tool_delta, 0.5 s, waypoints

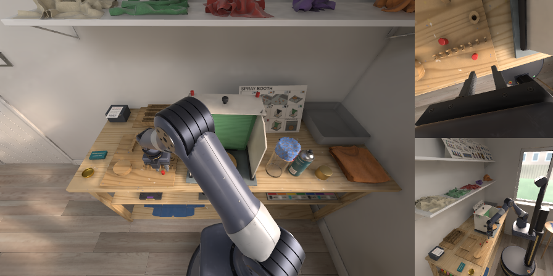R -217 681 399, 3 100 1, 100 -3 -2, 37. Base. Head 0 49. Camera 786, 0 75 66, 100 0 0

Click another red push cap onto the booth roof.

R527483536503498498500 B500500500
